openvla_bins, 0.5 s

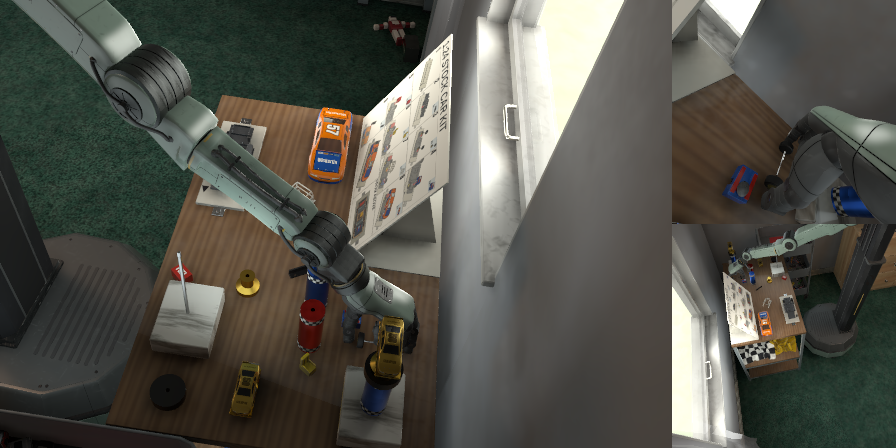R 76 205 1199, -11 75 65, 99 17 -2, 58, tips 20 4 149, 19 109 150, 8 52 89, -13 48 80. Camera 1850, 9 -63 -77

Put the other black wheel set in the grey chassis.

129 129 128 128 128 128 111 128 134 128 128 123 128 128 128 128 128 128 128
